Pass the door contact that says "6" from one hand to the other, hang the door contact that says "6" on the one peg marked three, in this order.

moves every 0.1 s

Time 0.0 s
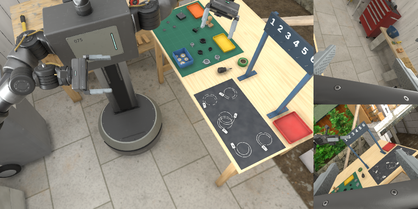C561 R446659369599511510505536407110e330674328 L545661417469539413409462515110e542670528

L500500500500500500460
L501503499500500500460
L502508498501501499460
L506517496502502497460
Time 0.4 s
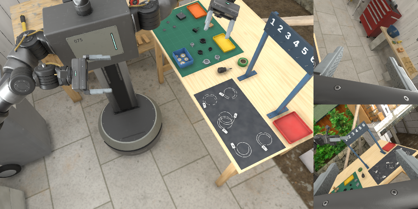C561 R446659369599511510505536407110e331674328 L546663416469540414409463516076e542670528

L510528493504503496460
L514539489505503495460
L517548487506504493472
L520553486507504492500
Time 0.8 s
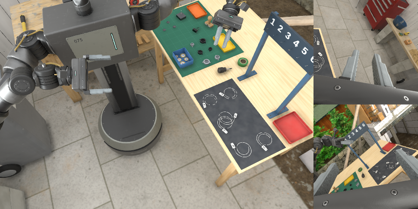C561 R446659369599511510505536407110e331674328 L551679412468548418407468518026e544668526

L520555486507505492500
L520554487507505492500e517497480
L519554487507505492500
L520553486508504492500
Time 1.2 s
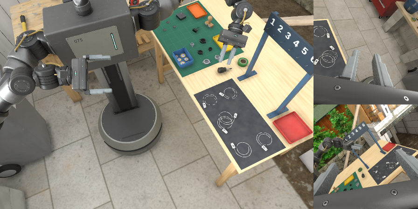C561 R446659369599511509505536407110e330674328 L559700407468559426405476522026e551666518

L520554486508504492500
L520554486507504492500
L520554487507504492500
L520553487507504492500
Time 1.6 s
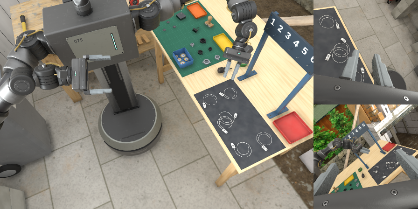C561 R446659369599511509505536407110e331674328 L567721402470569434405483526026e558665507

L520554487507505492500
L520554486507505492500
L520553486507505492500
L521553486507504491500
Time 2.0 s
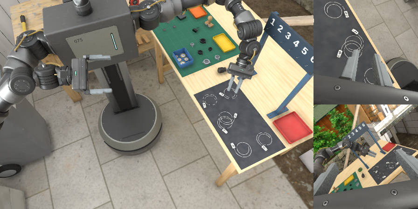C561 R446659369599511509505536407110e331674328 L575742397472577443406489531026e565668493

L521553487507504491500
L521553487507504491500
L521553486507505492500
L519549487507504493500
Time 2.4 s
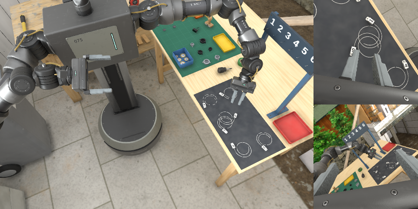C561 R446659369599511509505536407110e331674328 L583763392477585452407496537026e569676477

L517543489506504493500
L513532492505502494500e501512472
L509521494503502496500
L505510496
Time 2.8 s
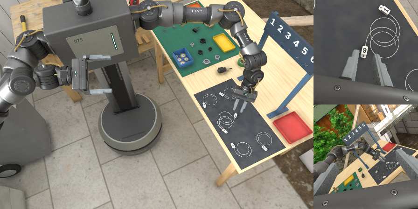C561 R446659369599511510505536407110e331674328 L588775389481589458408499540026e570682465

hold
hold
hold
hold
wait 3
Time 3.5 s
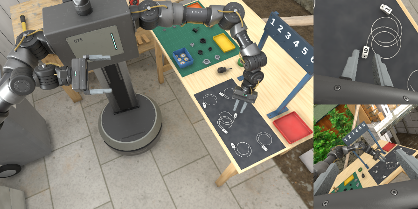C561 R446659369599511510505536407110e331674328 L588775389481589458408500540026e570682464

L499504500500500499497
L498510499
L497516497
L497517496501499500500
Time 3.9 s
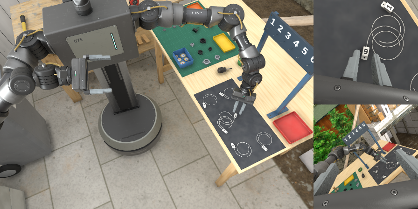C561 R446659369599511510505536407110e331674328 L588779388482589458408500540023e570684463

L497516495
L498512495
L499507497
L499504499
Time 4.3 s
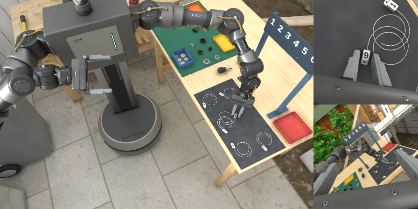C561 R446659369599511510505536407110e331674328 L587784387482589459408500539023e570686460

hold
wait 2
L500499500500500500477
hold
hold
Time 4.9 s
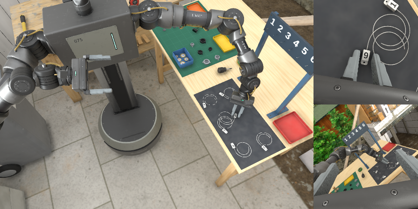C561 R446659369599511510505536407110e331674328 L587784387482589459408500539019e570687460

hold
hold
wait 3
L500494500
L500487500499501500500
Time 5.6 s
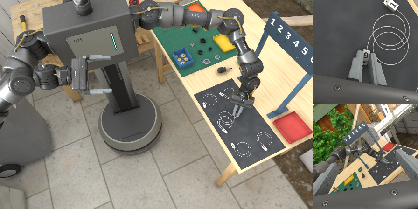C561 R446659369599511510505536407110e331674328 L587783387482589459408500539012e570686460

L499476500
L497466500499501500500
L495454499500501500500
L493446497500502500500
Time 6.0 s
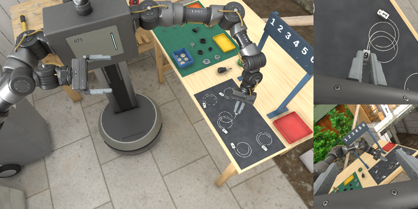C561 R447659369599511510505536407110e331674328 L586774387482589458408501540012e570681465

L491442497500502500500
L491440497500503500500
L490440497
L491440496500503501500
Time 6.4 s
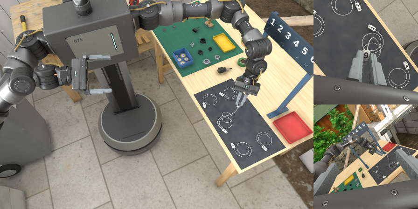C561 R446659369599511510505536407110e331674328 L583749385481589458410501543012e571674470

L490440496
L489440496501502501500
L483444494501503500500
L475450490501506500500e500485486
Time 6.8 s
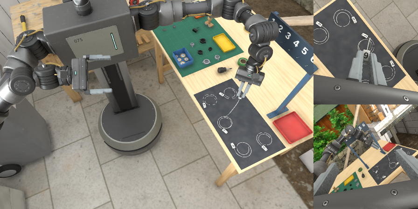C561 R446659369599511510505536407110e331674328 L579726384480589459411501545012e571670469

L463468484500508500500e500487485
L453487480500509500500e500491484
L446507478501510501500e501498482
L446517478500510501500
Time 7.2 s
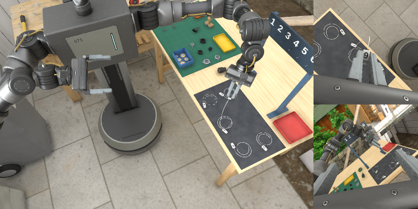C561 R446659369599511510505536407110e331674328 L562719377476589462417501555012e571667462

L447523479500511501500
L448525479500510500500
L448525479500510500500
L447525479500510501500
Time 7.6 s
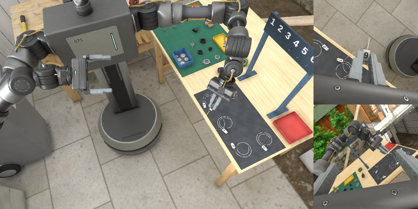C561 R447659369599511510505536407110e331674328 L543728368471589466425501566012e571669452

L447524481500510501500
L447525482500510500500
L447526485499510500500
L448526488499510500500
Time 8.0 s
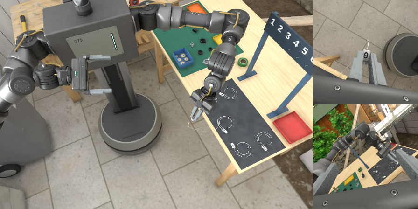C561 R446659369599511509505536407110e331674328 L522738360466589470434500576012e569673438

L448527492500511500500
L448528495500511500500
L447530500500511500500
L448531504500511500500
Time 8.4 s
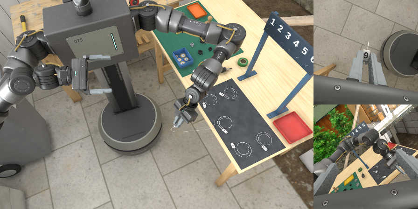C561 R446659369599511510505536407110e331674328 L502749358462589475446500584012e564680424

L449531508500511500500
L450531512500510500500
L451532517500510500500
L453532520500510500500e482523479
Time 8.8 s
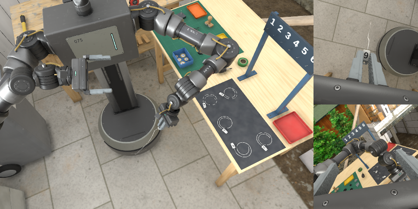C561 R446659369599511510505536407110e331674328 L482761361459589481458500591012e557689413

L455532524500510501500
L456532528500510501500
L458532531500510500500
L460532533499510500500
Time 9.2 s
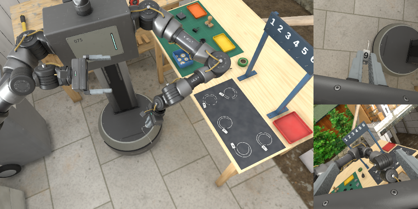C561 R446659369599511510505536407110e331674328 L465774371457589487471500596012e549700406

L461531534500509500500
L462531536500509500500
L462531536500509500500
L463531536500509500500
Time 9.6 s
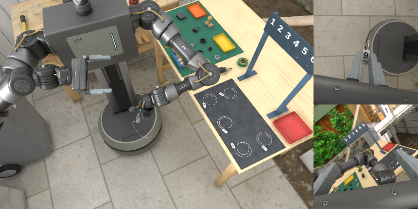C561 R446659369599511510505536407110e331674328 L449786384456589492483500599012e540713403

L462531536500509500500
L462531535500509500500e469533498
L462531536500509500500
L462531536500509500500
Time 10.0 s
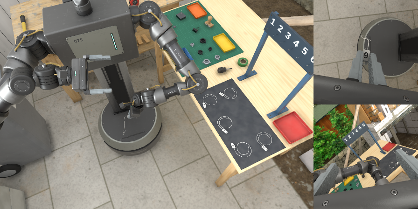C561 R446659369599511510505536407110e331674328 L434798398455589498496500600012e528727402

L463531536500509500500
L462531536500509500500
L463531535500509500500
L463532535500509500500
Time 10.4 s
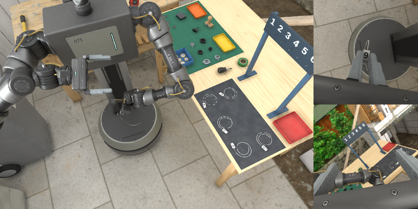C561 R446659369599511510505536407110e331674328 L419810411455589504508500600012e514739405

L465535534500509500500e464524511
L468538532499508500500e466521511
L473543529499506500500
L478548525500505500500
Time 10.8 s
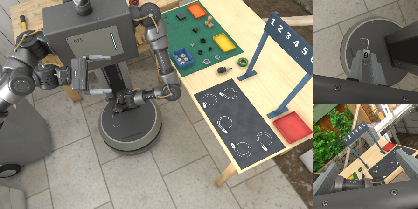C561 R446659369599511510505536407110e331674328 L406825424456589508519500598012e500749410

L484552520500504501500
L490555515
L495558512
L497558509
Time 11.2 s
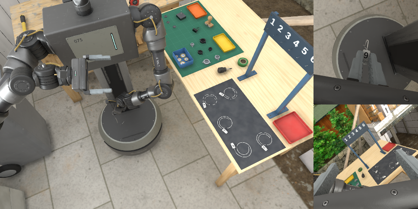C561 R446659369599511510505536407110e331674328 L401846430456589510522500597012e489756418

L499553506
L499545505
L500532504
L500521502
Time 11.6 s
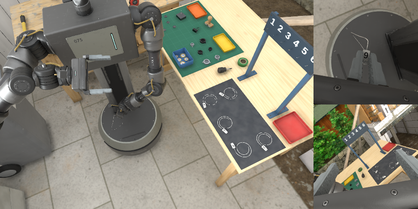C561 R446659369599511510505536407110e331674328 L400864433455589510522500598012e478760426

L501510501
hold
hold
hold
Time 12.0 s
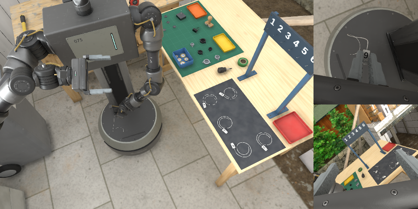C561 R446659369599511510505536407110e331674328 L400867433456589510522500598012e476760427

hold
hold
L500501500
hold
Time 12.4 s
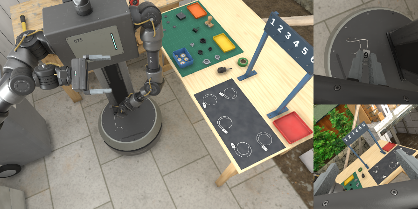C561 R446659369599511510505536407110e331674328 L400867433456589510522500598012e476760427

hold
hold
hold
R500503500e500503500 L500503500e500503501
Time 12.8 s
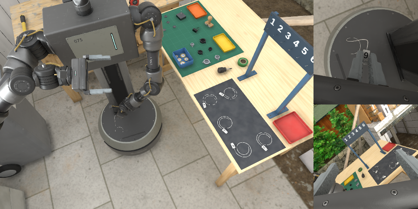C561 R446659369599511510505536407110e331674328 L400867433456589510522500598012e476760427

R500508500e500508500 L500508500e500509501
R500515500e500515500 L500515501e500516500
R500521500e500521500 L500521500e499521500
R500527500e500527500 L500527500e496524501
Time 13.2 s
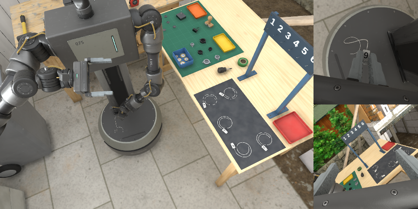C561 R446664369599511510505536407110e330679328 L400872433456589510522500598012e476765427

R500528500e500529500 L500528500e495525502
R500525500e500526500 L500526500e498524501
R500524501e500525500 L501525500e499524501
R500523501e500523500 L500522500e501523500
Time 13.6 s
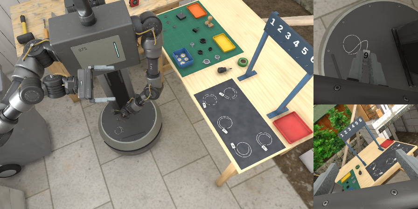C561 R446675369599511510505536407110e330690328 L400883433456589510522500598012e474775428

R500523500e500523500 L500522500e500523500
R500523500e500523500 L500523500e500523500
R500524500e500524500 L501524500e499524500
R500522500e500522500 L500522500e501523499
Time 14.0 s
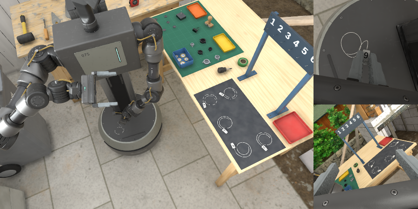C561 R446684369599511509505536407110e330699329 L400892433456589510522500598012e474784428

R500523500e500523500 L500523500e500523500
R500522500e500522500 L500523500e500523500
R500523500e500523500 L500523500e500523500
R500522500e500522500 L500522500e501523499
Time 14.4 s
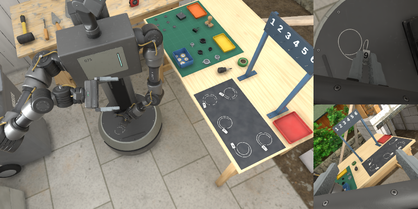C561 R446693369599511510505536407110e330708329 L400901433456589510522500598012e474793428

R501523500e500523500 L500523500e500523500
R501523500e500522500 L500522500e500523500
R500519500e500519500 L500519500e503522499
R500514501e500513500 L500514500e507520497
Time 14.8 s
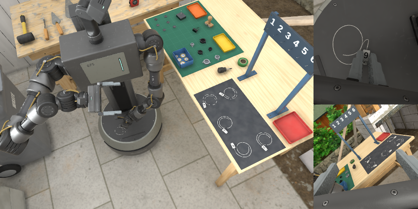C561 R446701369599511510505536407110e330716329 L400909433456589510522500598012e475801428

R500507501e500507500 Le505513497
L500502500
hold
hold
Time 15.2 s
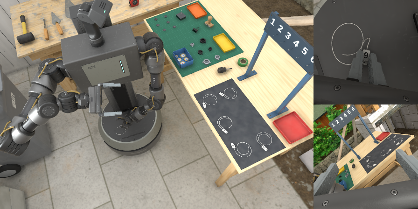C561 R446703370599511510505536407110e331718328 L400911433456589510522500598012e476804427

hold
hold
L505501499
R500500500 L511501497
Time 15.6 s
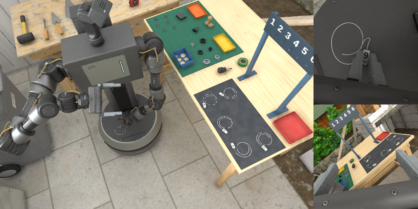C561 R446703370599511510505536407110e331718328 L401911433456589510522500598012e476804427

L521501494
L528501492
L535502491
L535501491
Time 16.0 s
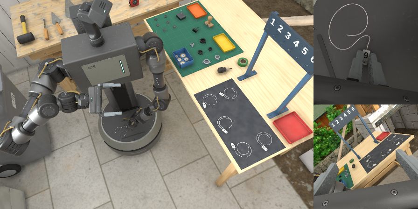C561 R446703369599511510505536407110e331718328 L412912430456589510522500598012e485803425

L531502492
L526503493
L520505495
L517507495
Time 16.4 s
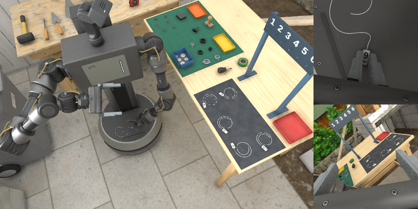C561 R446703369599511510505536407110e331718328 L422913428456589510522500598012e492802424

L513507496
L510506497
L506503498
L502501500500500500514
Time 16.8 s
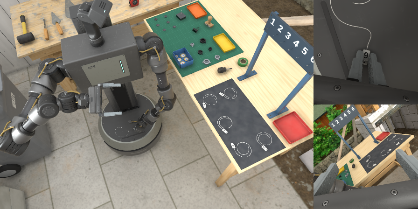C561 R446703369599511510505536407110e331718328 L425915427456589510522500598012e493802424

L500500500
hold
hold
hold
hold
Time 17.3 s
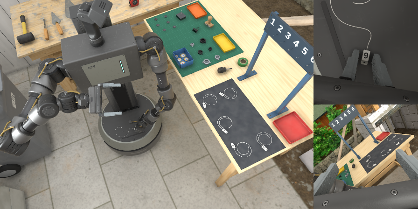C561 R446703369599511510505536407110e331718328 L425915427456589510522500598026e493802424

L500494500
R500501500500500500460 L500488500
R499506499500500501460 L502488495
R498513497500500502460 L503493490
